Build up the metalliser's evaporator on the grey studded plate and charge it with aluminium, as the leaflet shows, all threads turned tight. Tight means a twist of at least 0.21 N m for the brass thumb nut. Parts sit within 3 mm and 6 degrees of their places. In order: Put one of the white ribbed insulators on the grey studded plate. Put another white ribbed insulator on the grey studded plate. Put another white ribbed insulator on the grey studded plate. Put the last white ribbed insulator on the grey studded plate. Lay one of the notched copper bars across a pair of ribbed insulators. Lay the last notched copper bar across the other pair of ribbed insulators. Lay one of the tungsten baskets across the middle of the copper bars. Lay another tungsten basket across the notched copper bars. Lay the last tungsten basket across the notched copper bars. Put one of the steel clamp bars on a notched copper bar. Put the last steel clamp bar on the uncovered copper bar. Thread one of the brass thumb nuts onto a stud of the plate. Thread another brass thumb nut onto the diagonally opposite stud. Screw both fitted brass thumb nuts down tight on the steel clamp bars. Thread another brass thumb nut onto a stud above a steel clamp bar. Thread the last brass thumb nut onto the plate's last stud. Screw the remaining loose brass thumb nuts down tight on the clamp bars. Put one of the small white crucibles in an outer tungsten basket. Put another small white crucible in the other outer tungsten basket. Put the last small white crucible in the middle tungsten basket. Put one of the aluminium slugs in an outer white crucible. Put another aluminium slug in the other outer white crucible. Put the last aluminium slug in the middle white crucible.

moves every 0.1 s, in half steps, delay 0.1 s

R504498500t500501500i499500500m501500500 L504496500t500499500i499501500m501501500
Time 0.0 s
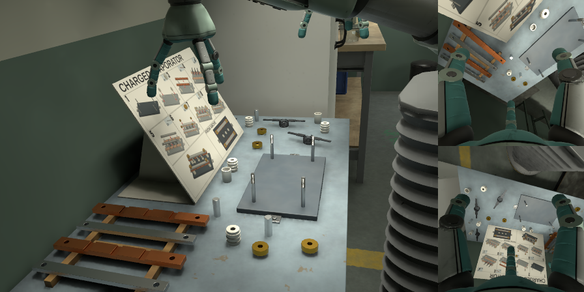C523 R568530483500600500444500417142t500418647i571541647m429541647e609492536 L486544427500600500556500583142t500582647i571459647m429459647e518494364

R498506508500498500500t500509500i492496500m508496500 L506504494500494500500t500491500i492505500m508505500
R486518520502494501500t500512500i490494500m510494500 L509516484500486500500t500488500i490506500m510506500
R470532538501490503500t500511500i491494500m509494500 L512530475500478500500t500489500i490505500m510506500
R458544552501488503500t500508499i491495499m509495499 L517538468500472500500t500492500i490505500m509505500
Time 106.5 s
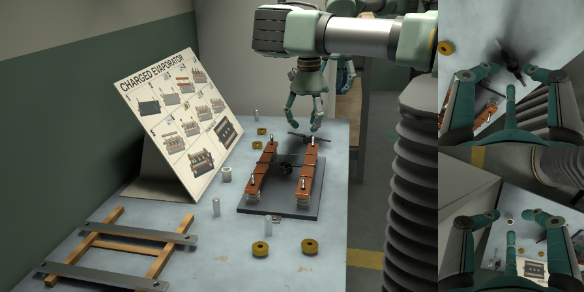C523 R584580537500600500454500411044t500470647i526515646m474515646e650524562 L555594499499600500566501575045t500530647i527485646m474485646e528522435

L503546495
L502542497
L502526497
hold
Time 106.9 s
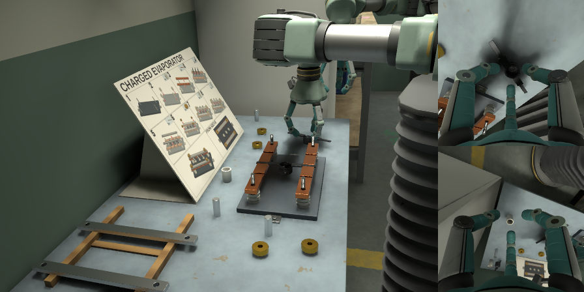C523 R584580537500600500454500411044t500470647i526515646m474515646e650524562 L555600499500600499566500575045t500530647i527485646m474485646e528527435

hold
hold
Lt500497500i498501500m502501500
Lt500495500i496502500m504502500
Lt500495500
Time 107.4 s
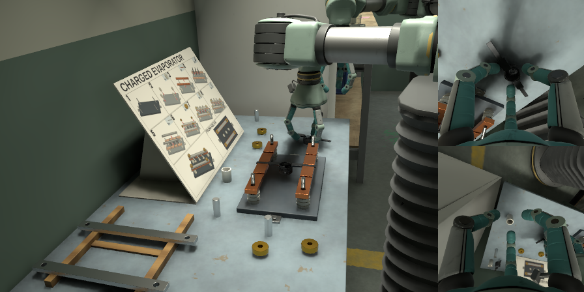C523 R584580537500600500454500411044t500470647i526515646m474515646e650524562 L555602499500600500566500575044t500530647i526485646m474485646e528528435

Lt500495500i496502500m504502500
Lt500495500i496502500m504503500
Lt500499500i496502500
Lt500497499i497502499m503502499
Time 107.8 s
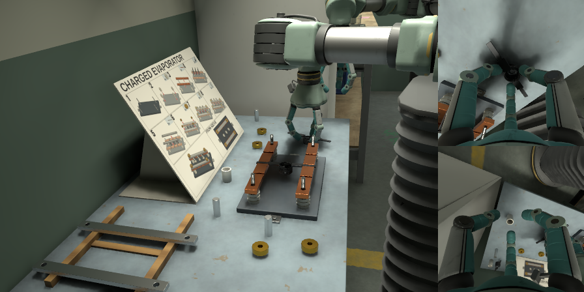C523 R584580537500600500454500411044t500470647i526515646m474515646e650524562 L555602499500600500566500575034t500524647i522487646m479487646e528528435

Lt500487494i486509493m514509493
Lt500479489i477514486m523514485
Lt500479489
Lt500480491i483513490m517513489
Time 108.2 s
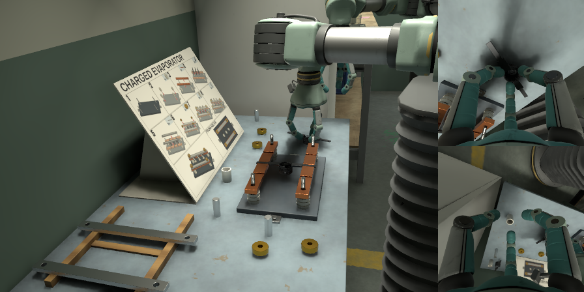C523 R584580537500600500454500411044t500470647i526515646m474515646e650524562 L555602499500600500566500575026t500523646i517489645m484489645e528528435

Li483513489
Lt500480490i483514489m517514489
hold
L501494498t500481491i484514490m516514490
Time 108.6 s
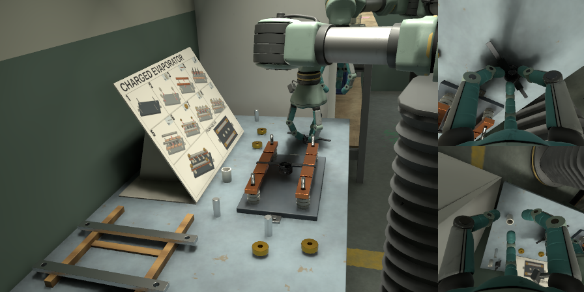C523 R584580537500600500454500411044t500470647i526515646m474515646e650524562 L555602499500600500566500575025t500522646i517489644m484489644e528528435

L501476498
L499448497m515514490e500476500
L495416488500496500500
L490396473500488500500i485514490
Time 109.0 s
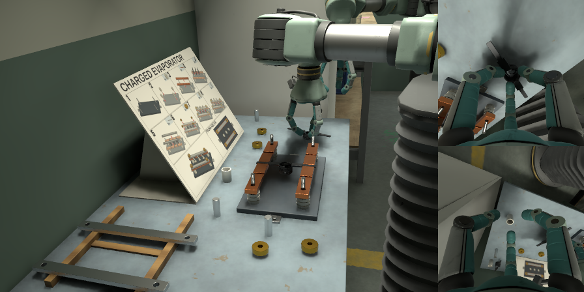C523 R584580537500600500454500411044t500470647i526515646m474515646e650524562 L555597499500600500566500575025t500522646i517489645m484489644e528526435

L479408446500480500500
L464436416500474500500t500481491m514515491
L452468393500472500500
L445486384500470500500
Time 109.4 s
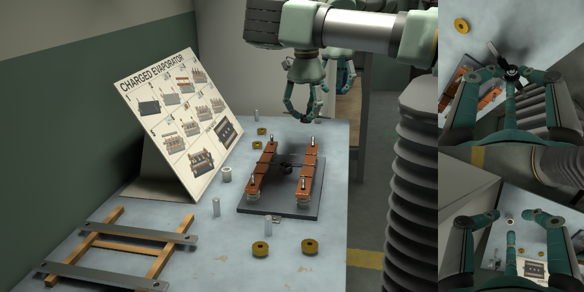C523 R585580537500600500454500411044t500470647i526515646m474515646e650524562 L551583489500600500556500583025t500523646i517489644m484490644e523517427

L445494381500470500500i486515491
L446498382500470500500
L449506389498472499500t500481491i487514491m513514491
L457516400498474499500
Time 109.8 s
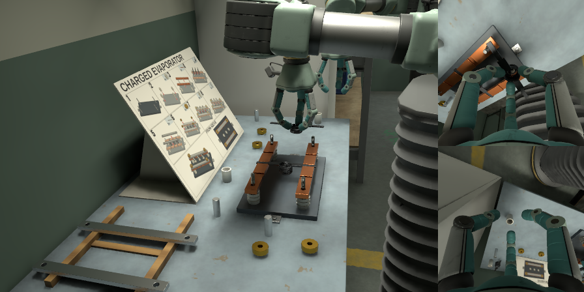C523 R584580537500600500454500411044t500470647i526515646m474515646e650525562 L540582468500600501540499592025t500523646i517490645m484490645e515516406

L468532425498482499500t500482492i488514492m512514492
L481544454
L492544479
L498534492t500482491i489513492m511513492
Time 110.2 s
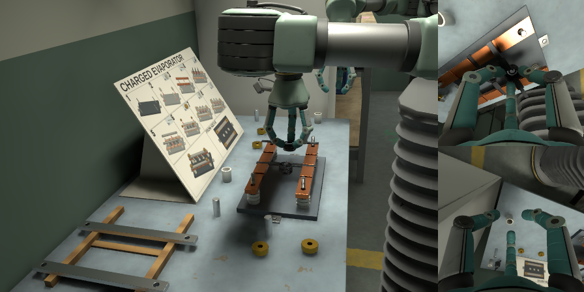C523 R584580537500600500454500411044t500470647i526515646m474515646e651525562 L535589456501600500531500595025t500523646i517490645m484490645e511519391

L499518497i490513493m510513493
hold
L501500498
Lt500480490i489514492m511514492
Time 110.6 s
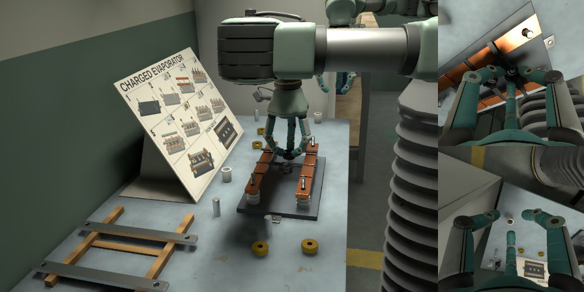C523 R584580537500600500454500411044t500470647i526515646m474515646e650525562 L534592456501600500530500595025t500524646i517490645m484491645e511522390

hold
hold
Lt500479490i488514492m512514492
Li488515491m512515491
hold
Lm512515492
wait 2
L501498498500498500500i489515492m511514492
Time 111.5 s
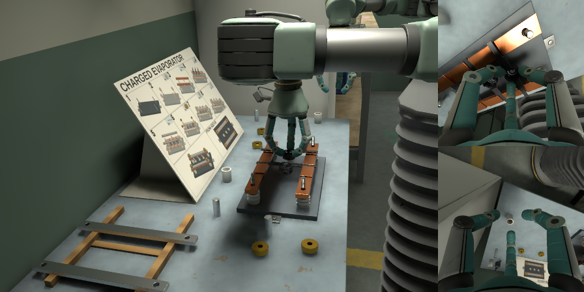C523 R584580537500600500454500411044t500470647i526515646m474515646e650525562 L535593456501600500531500595025t500524646i517491644m484491645e511522390

hold
L501502498i491514493m510514493
L502504497502498501500
L502506497
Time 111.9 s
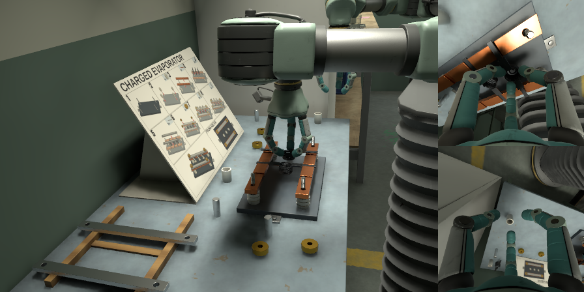C523 R584580537500600500454500411044t500470647i526515646m474515646e650525562 L534593456501600500530500595025t500524646i517491645m484491645e511523390

L502504497t500480490i492514493m509514493
L503502499
L502502501
L501500503
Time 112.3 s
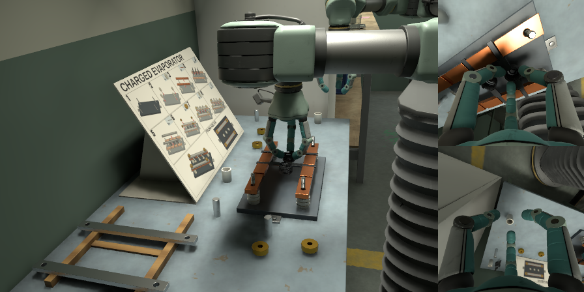C523 R584580537500600500454500411044t500470647i526515646m474515646e650525562 L535594456500600500529500596025t500524646i517491645m484491645e511524390

hold
L499498502t500479490i491515493m509515492
L499498497
L499498495
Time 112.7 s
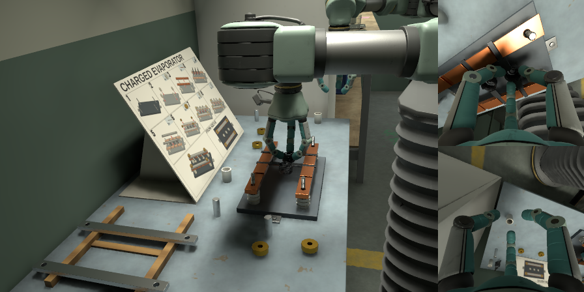C523 R584580537500600500454500411044t500470647i526515646m474515646e650525562 L534594456500600500529500596025t500524646i517491645m484491645e511524390

L501496491
L502496492
L504496493
L506498497
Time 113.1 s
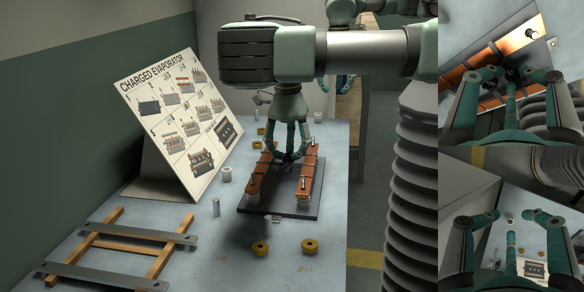C523 R584580537500600500453500411044t500470647i526515646m474515646e650525562 L534594455500600500529500596025t500524646i517491645m484491645e511524389

L506498501t500478489m508515493
L505500503
L501500503
hold
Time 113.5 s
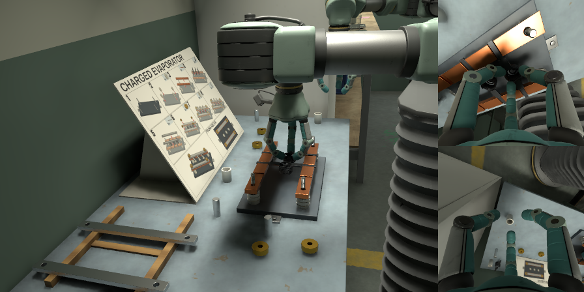C523 R584580537500600500454500411044t500470647i526515646m474515646e650525562 L535595456500600500529500596025t500524646i517491645m484491644e511524390

L498498499
hold
hold
hold
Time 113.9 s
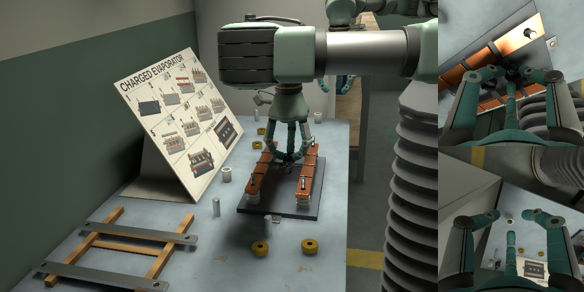C523 R584580537500600500454500411044t500470647i526515646m474515646e650525562 L535595456500600500529500596025t500524646i517491645m484491645e511524390

R501474498 Lt500482492i493511495m509508495
R505448499 L501496498t500494498i498504499m502504499
R524422498 L501494498t500501500i501500500m499500500
R549418499 L502490497t500502500i502499500m498500500
R576436501 L502480497t500503500i503499500m497499500
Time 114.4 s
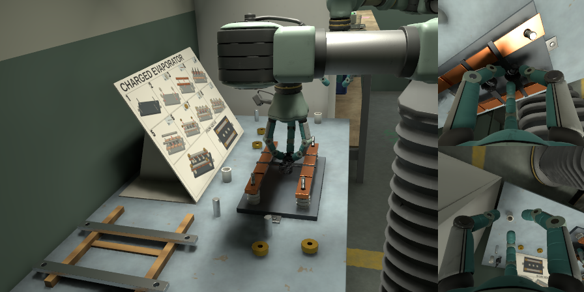C523 R586571537500600500454500411044t500470647i526515646m474515646e654519562 L534595456500600500529500596028t500526647i518490645m483490645e511524390

R594462502 L504470498t500504500i504499500m496499500
R594486502 L503458499t500504500i506497501m493496501
R582496502e577496499 L502452501t500502500i505496501m494496501
R562498502e559496498 L500454500i504496501m495497501
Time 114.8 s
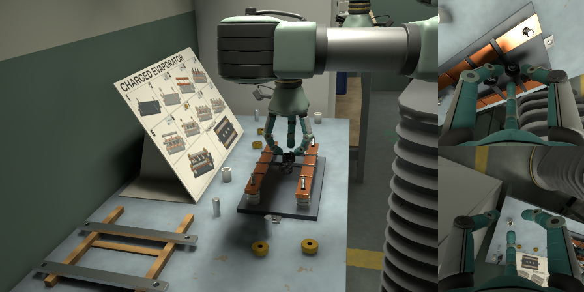C523 R600565538499600500454500411044t500470647i526515646m474515646e665517562 L535590456500600500529500596036t500530647i522489645m479489645e511521390

R544496500e543496498 L499462497m497498501
R525498496e522504499
R511498497 L500490496
Li501499500
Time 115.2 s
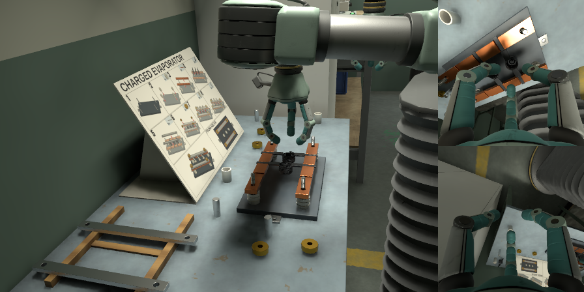C523 R609565538499600500453500411044t500470647i526515646m474515646e675517562 L535584456500600500529500596043t500530647i525485646m474485647e511516389

hold
hold
B501501501
B505507510
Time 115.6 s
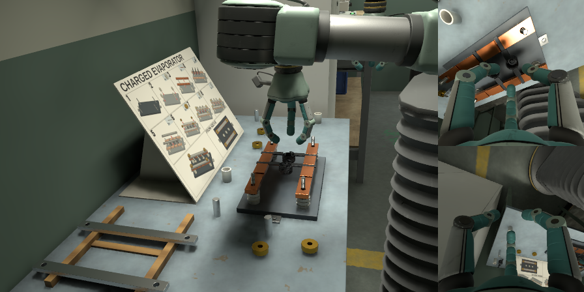C523 R609565538500600500454500411044t500470647i526515646m474515646e675517562 L535584456500600500529500596044t500530647i526485646m474485647e512516389

B513519526
B521532544
B527543558
B531549566
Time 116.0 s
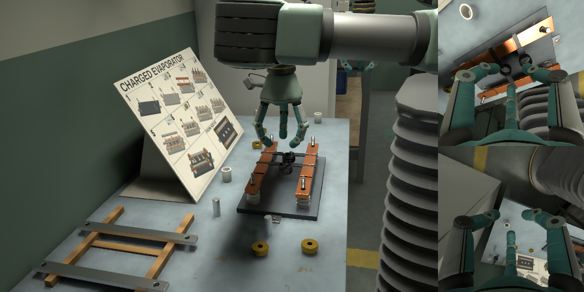C523 R596565534499600499459499409044t500470647i526515646m474515646e657517560 L527583447499600500523500597044t500530647i526485646m474485647e506517377

B531550567
B528544560
B521534547
B513521529
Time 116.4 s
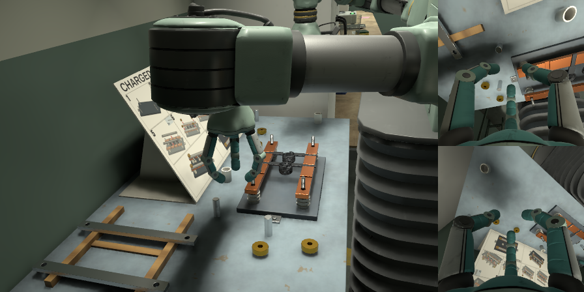C523 R552565512501600500477500403044t500470647i526515646m474515646e611517551 L500584413501600501504499600044t500530647i526484646m474485647e496516343

hold
L508494510
hold
hold
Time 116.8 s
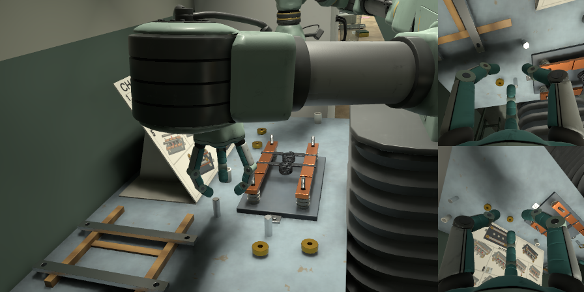C523 R544565505500600500482500402044t500470647i526515646m474515646e600517547 L497583404500600501499499600044t500530647i526484646m474485647e494516334

hold
hold
L500498496500500500500
hold
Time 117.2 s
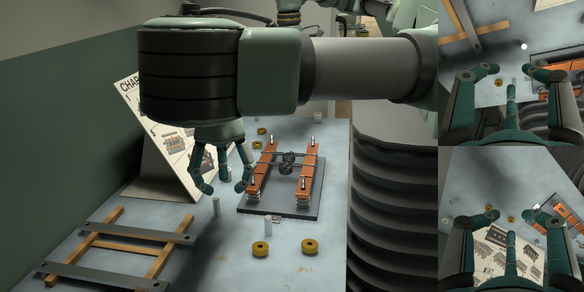C523 R543565506500600500482500402044t500470647i526515646m474515646e599517547 L496584404500600500499500600044t500530647i526484646m474485647e494516334

L506496501
R504498500
hold
hold
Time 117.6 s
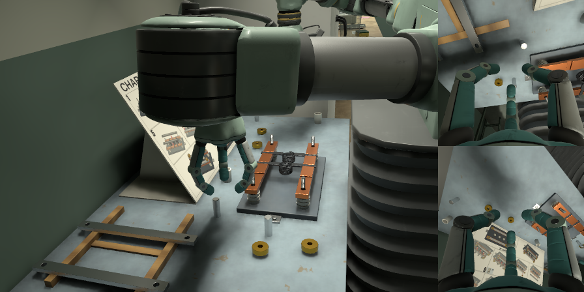C523 R543565506500600500482500402044t500470647i526515646m474515646e599517547 L497583405500600500500500600044t500530647i526484646m474485647e494516335

R500470496
R502440497
R501406498500502500500
R501390498500506500500
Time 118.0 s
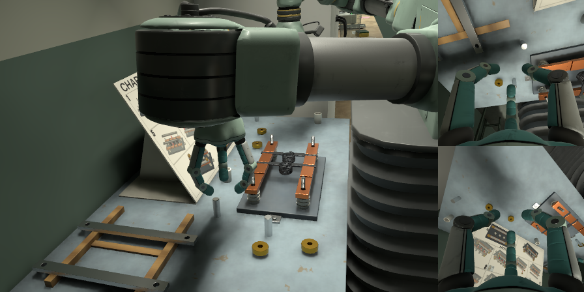C523 R543561506500600500482500402044t500470647i526515646m474515646e599515547 L496584405500600500500500600044t500530647i526484646m474485647e494516335

R491384507500520500500
R477394519500532500500
R455422541500542500500
R436452557498544499500
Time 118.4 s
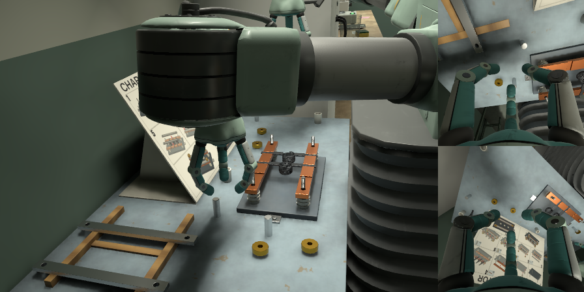C523 R542542507499600500472499404044t500470647i526515646m474515646e597506545 L497583405500600500500500600044t500530647i526484646m474485647e494516335

R423478571498546499500
R420492576500544500500
R420498576500544500500
R420498576502544501500
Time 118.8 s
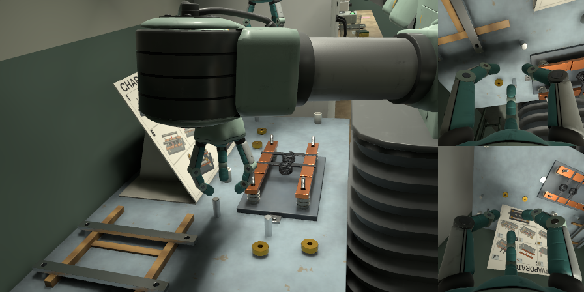C523 R529536519500600498447498415044t500470647i526515646m474515646e591502542 L496584405500600500500500600044t500530647i526484646m474485647e494516335

R420498576502546501500
R420498576502544501500
R419498575500544500500
R420498573500544500500
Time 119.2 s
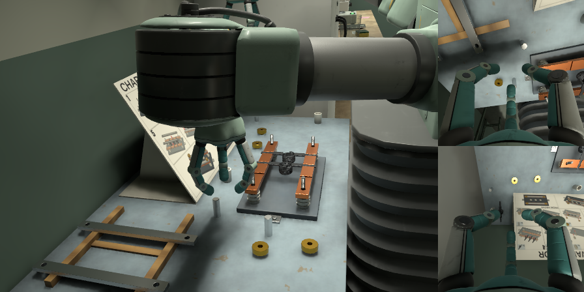C523 R515536533500600498426498433044t500470647i526515646m474515646e582500539 L497584405500600500500500600044t500530647i526484646m474485647e494516335

R428500567500540500500
R436502557502536501500
R444506551502532501500
R458520540502528501500
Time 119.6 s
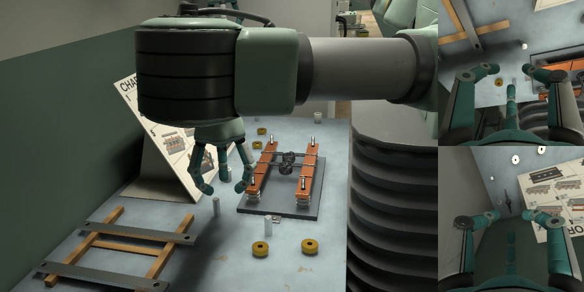C523 R501536545500600496411498454044t500470647i526515646m474515646e567498530 L496584405500600500500500600044t500530647i526484646m474485647e494516335

R468534530502526501500
R473546526502524501500
R480558518502524501500
R490574508502520501500
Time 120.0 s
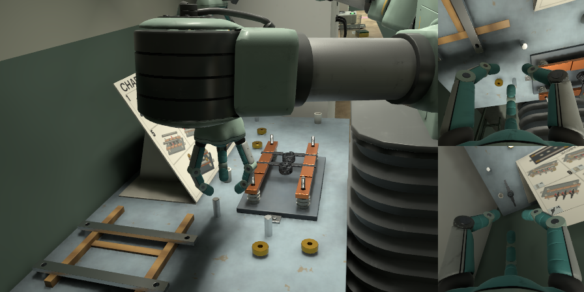C523 R494541552499600496405498469044t500470647i526515646m474515646e554501521 L496584405500600500500500600044t500530647i526484646m474485647e494516334

R500590500500516500500
R505606499
R505616499
R505622496
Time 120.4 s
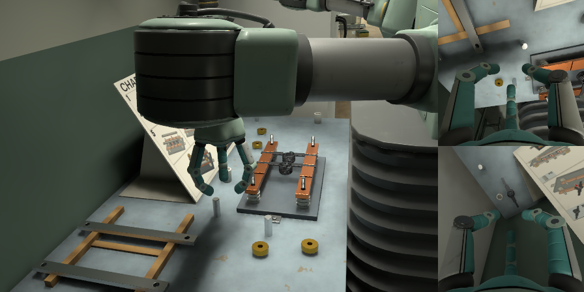C523 R492557554499600497402499479044t500470647i526515646m474515646e555510525 L496583405500600500500500600044t500530647i526484646m474485647e494516334

R503620495
R503610495
R503598495
R505580496
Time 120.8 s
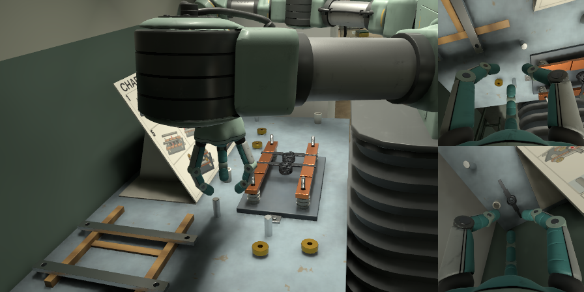C523 R492581554499600496402499480044t500470647i526515646m474515646e559526530 L496584405500600500500500600044t500530647i526484646m474485647e494516334

R505562496
R504542498
R502524497
R502510497
